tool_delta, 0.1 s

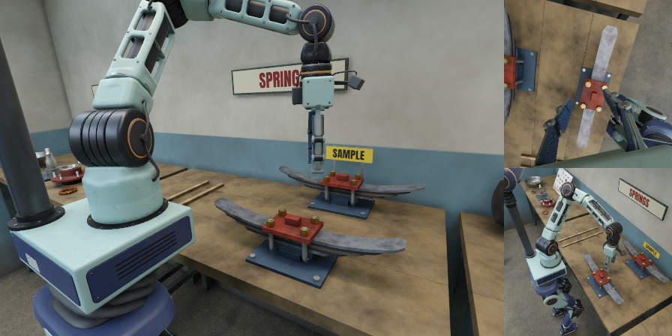R 137 170 598, 0 100 0, -10 0 -99, 70. Base. Camera 431, -2 29 96, 100 6 0

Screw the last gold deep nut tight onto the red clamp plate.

R500500498500500500500 B500500500
